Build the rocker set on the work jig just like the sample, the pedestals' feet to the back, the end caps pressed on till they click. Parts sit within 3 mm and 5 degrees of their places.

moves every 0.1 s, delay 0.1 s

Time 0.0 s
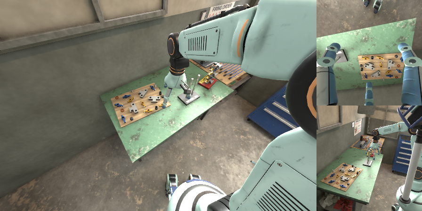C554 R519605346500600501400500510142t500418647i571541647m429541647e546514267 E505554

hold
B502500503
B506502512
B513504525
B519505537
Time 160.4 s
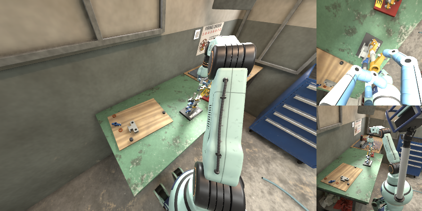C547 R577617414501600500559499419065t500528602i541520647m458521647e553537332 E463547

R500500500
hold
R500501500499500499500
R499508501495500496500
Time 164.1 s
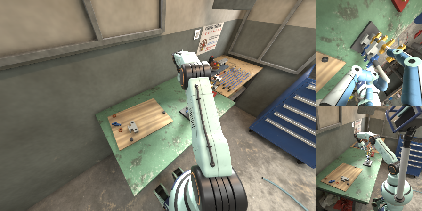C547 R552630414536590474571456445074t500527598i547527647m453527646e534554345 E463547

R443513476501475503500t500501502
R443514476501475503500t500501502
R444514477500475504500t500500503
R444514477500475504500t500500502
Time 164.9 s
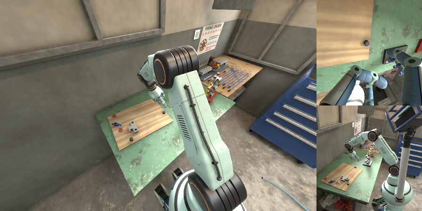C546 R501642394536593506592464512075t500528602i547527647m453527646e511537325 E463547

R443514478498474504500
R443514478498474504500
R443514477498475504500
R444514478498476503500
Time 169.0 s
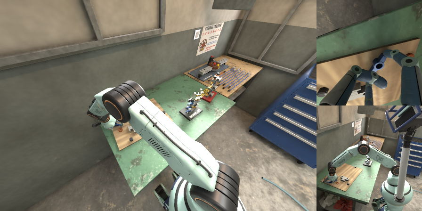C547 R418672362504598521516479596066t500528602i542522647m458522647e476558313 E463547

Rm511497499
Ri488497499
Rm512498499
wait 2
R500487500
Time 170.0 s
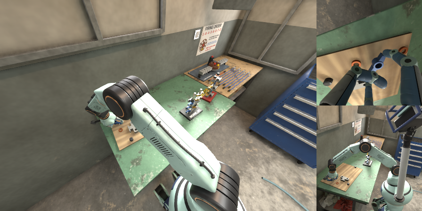C547 R422663362504598521519479596065t500528602i541520647m458521647e480552312 E463547

R554476515500519500500
R556478515500520499500
R557479515500521499500
R556479515500521499500
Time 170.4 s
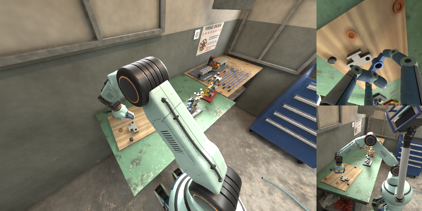C547 R445652368509598519545479587065t500528602i541520647m458522647e493539312 E463547

R557478515500521499500
R558478515500521499500
R557478515500520499500
R556479516500520499500
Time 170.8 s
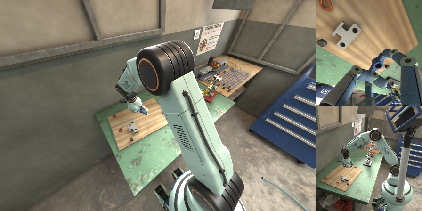C547 R470643375514598515570479568065t500528602i541520647m458522647e506530312 E463547

R556479516500521499500
R557478516500520499500
R557478515500520499500
R557478516500520499500
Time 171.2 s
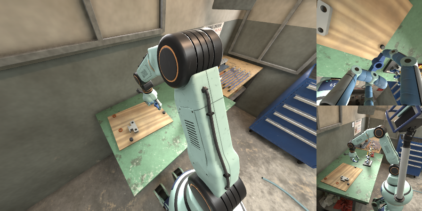C547 R498632382518598509589480541065t500528602i541520647m458522647e519524310 E463547

R557479516500521499500
R557479516500521499500
R557478516500520499500
R556479516500520499500
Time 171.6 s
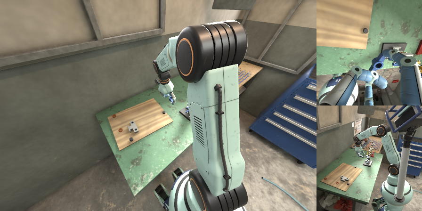C547 R520624388520598503597480515065t500528602i541520647m458522647e526522311 E463547

R556480515500520499500
R556479516500520499500
R552480515500518499500
R541485511500514499500
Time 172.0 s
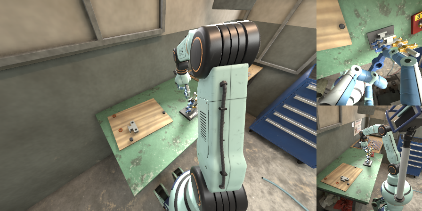C547 R545615395520598497597480485065t500528602i541520647m458522647e534523315 E463547

R528490507500510499500
R514495504500505499500
hold
hold
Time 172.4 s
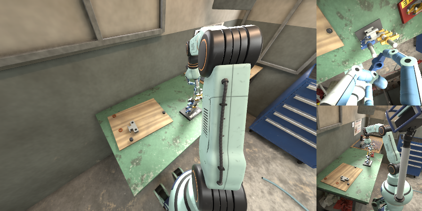C547 R559610398519598493593480469065t500528602i541520647m458522647e539525319 E463547

hold
R500509500500501499500
R500517500499502498500
R500518500
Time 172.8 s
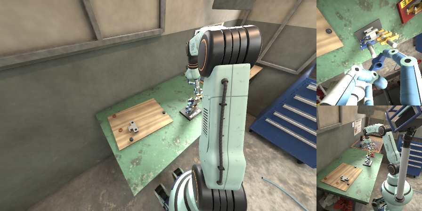C546 R559611398520598493593479469065t500528602i541520647m458522647e539526319 E463547

R500514500
R500507500
R500502500
hold
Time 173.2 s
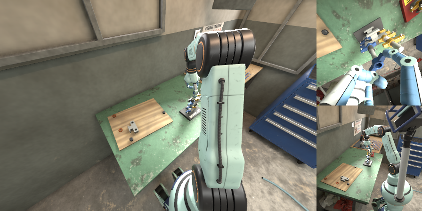C547 R559618398521597492592477468065t500528602i541520647m458522647e538527321 E463547

hold
R499510500498500494500
R499521500496500488500
R498527501495500484500
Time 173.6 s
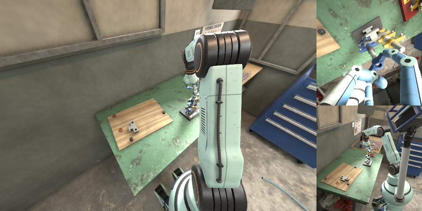C546 R559621398527596490590471469065t500528602i541520647m458521647e538528323 E463547

R499526501495500483500
R499522500497500489500
R500515500499500496500
R500507500
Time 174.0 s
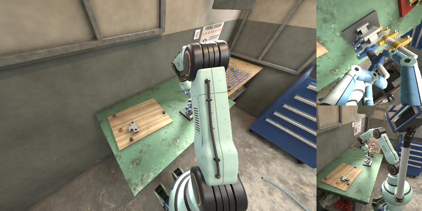C547 R559631398544588485583453471065t500528602i541520647m458521647e533535330 E463547

R500502500
Rt500500501
hold
Rt500500499i506504500
Ri510506500
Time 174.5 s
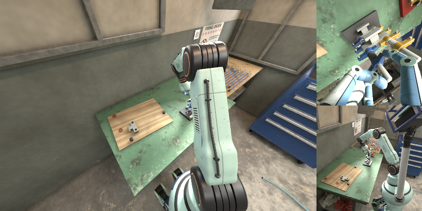C547 R559632398545588485583453471065t500528602i541520647m458521647e533536331 E463547

Rt500499501i513507500
Ri509505499
Rt500500502i499500500
Ri494497500
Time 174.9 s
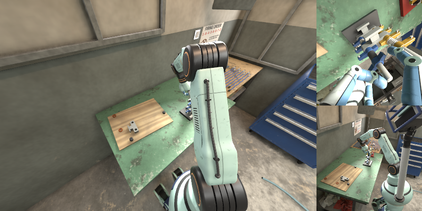C546 R559632398544588485583453470072t500528602i553526647m460521647e533536331 E463547

Rt500501500
Rt500500498i496497500
hold
Rt500500499
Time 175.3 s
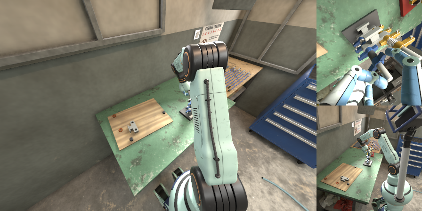C546 R559632398544588485583453470067t500528601i547523647m460521647e533536331 E463547

Rt500500501
Rt500500502
hold
hold
R500498501504499498500
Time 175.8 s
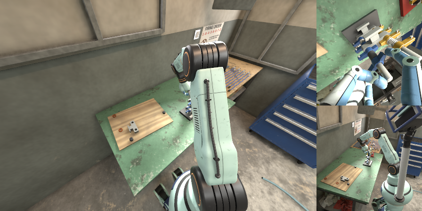C546 R559632398544588485583453470067t500528602i546522647m460521647e533536331 E463547

R500496500509500497500
R500495500511503496500t500500501
R500496502510508496500
R500498505506515497500
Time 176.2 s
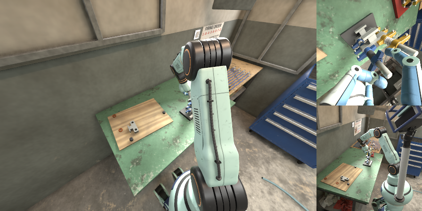C546 R559631398548587494580453461066t500528603i546522647m461521647e532532327 E463547

R501499507502520499500t500500499
R502500508500523500500
R502500508500525500500
R503500507500523500500
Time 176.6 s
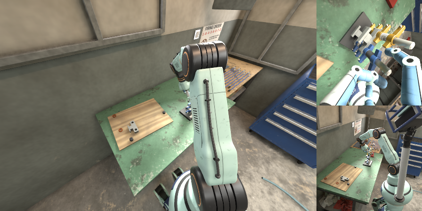C546 R559630399547587484566454440067t500528602i546522647m461521647e533537332 E463547

R503501506500518500500
R502501503500511500500
hold
hold
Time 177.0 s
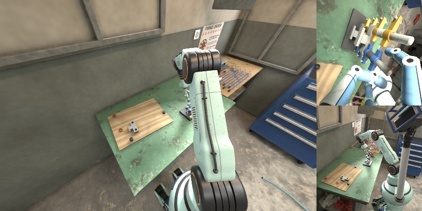C547 R559631401540587472547454425067t500528602i546522647m461521647e535543338 E463547

hold
R497499498
R494497496
R494488495m507498499
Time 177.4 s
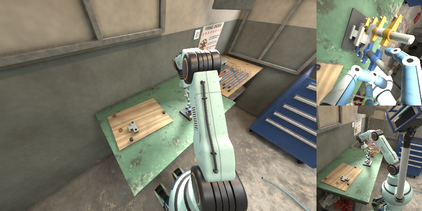C547 R559631400540587472547454425065t500528602i546522647m464521647e535543338 E463547

R495478496m505498499
R494464497500498501500i499502500
R489456496501496502500i499503500m502499500
R473462489504490505500
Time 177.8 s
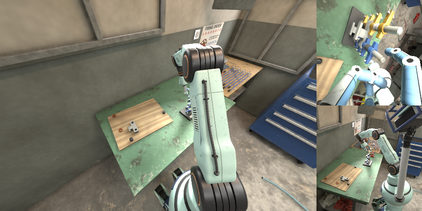C547 R556621399540587472548454425060t500528602i546523647m471518646e534539333 E463547

R456476482507483508500
R448487478507480510500i500501499
R445494477506478512500
R446498479505478513500
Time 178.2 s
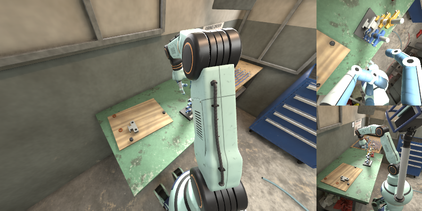C546 R536609391533594491572469438060t500528602i545525647m472518646e528523313 E463547

R445499479505478514500
R445500479504478514500
R446501479502479514500
R445503479501478515500
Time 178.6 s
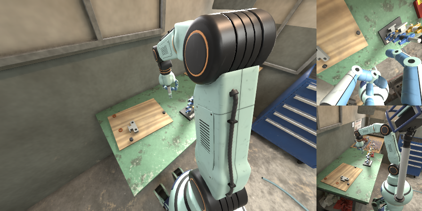C546 R514609383518598505591486461060t500528602i545526646m472518646e527517302 E463547

R445506480500478515500
R446512480499479515500
R448519481498479515500
R452526483497480513500
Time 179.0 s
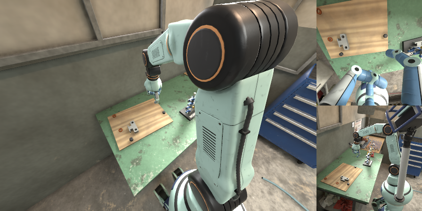C546 R490611374495600508600506493060t500528602i545526646m472518646e526515296 E463547

R454533485496481512500
R459539486496484511500
R462544487496485510500
R465548489496486509500
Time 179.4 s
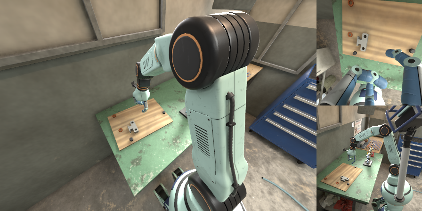C547 R469625367477597499595523520060t500528602i545526646m472518646e520519302 E463547

R467550490496487509500
R468548490495487508500
R470546491495488507500
R477537493497491506500
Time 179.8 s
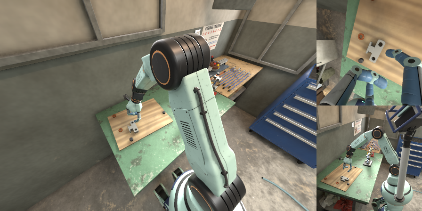C547 R454645361467594487586535537060t500528602i545526646m472518646e510529314 E463547

R484525495498494505500
R492513497
hold
hold
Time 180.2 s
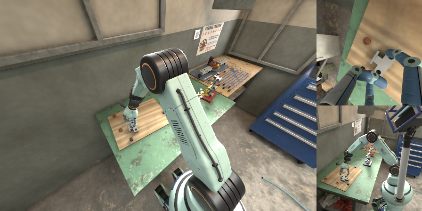C547 R446657358463591480579542544060t500528602i545526646m472518646e504538321 E463547

hold
Ri509506500m489505500
Ri510506500m484508502
Rm484508501
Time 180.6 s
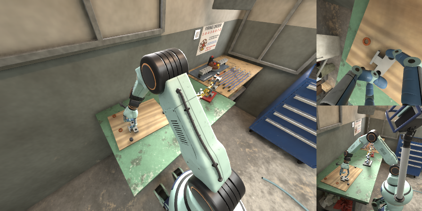C547 R446657358463591480579542544062t500528602i546526646m470519646e504538321 E463547

Ri507504500m484509500
Ri506503500m484508499
Ri505503500m487507499
Ri505503500m491505499
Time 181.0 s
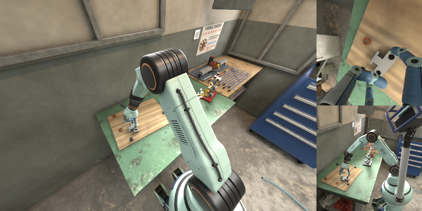C547 R446657358463591480579542544085t500528602i557533647m451529647e504538321 E463547

Ri505503500m493504500
Rm495503500
Ri504503500m495503500
Rt500499497i503502500m495503500
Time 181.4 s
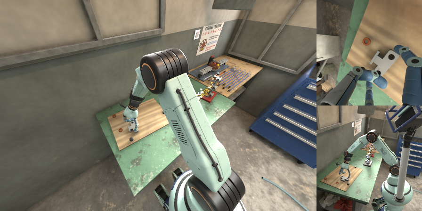C547 R446657358463591480579542544098t500528602i563536647m440535647e504538321 E463547

Rt500499498m495503500
R500502500t500499498
R501511500499498500500t500499497
R502520500499497500500t500499498
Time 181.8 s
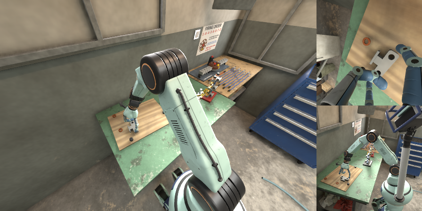C547 R446657358463591480579542544104t500527600i566538647m434538647e504538321 E463547

R502523500t500500499
R501520499
R501512499
Rt500500501
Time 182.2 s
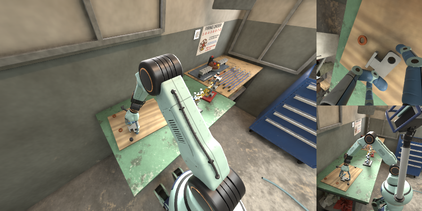C547 R447666358464591478578542546104t500527598i566538647m434538647e502543325 E463547

Rt500500501
Rt500500502
Ri495497500m504498500
Ri493496501m507496501
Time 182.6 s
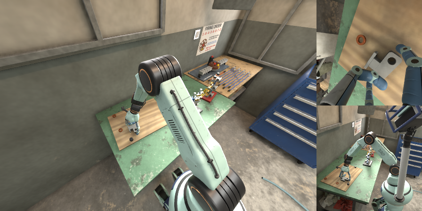C547 R447667358464591479578542546104t500527600i566538647m434538647e501544325 E463547

Rt500500498i493496501
Rt500499497i493496501m507496501
Ri494496500m506497500
Ri494496500m505497500
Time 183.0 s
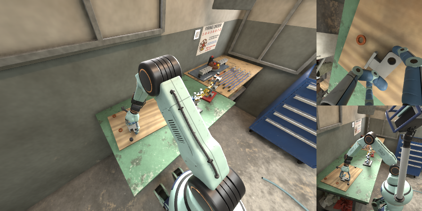C547 R447667358464591479578542546093t500527598i559534647m441534648e502544325 E463547

Ri494497500m505497500
Ri492497500m507497500
Ri490498500
Rt500501501i488498500
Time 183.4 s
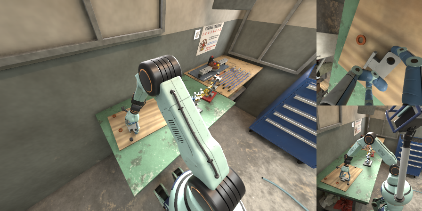C547 R447667358464591479578542546090t500526597i557531647m441532647e502544325 E463547

Ri486498500
Rt500501501i484498500
hold
R500497500
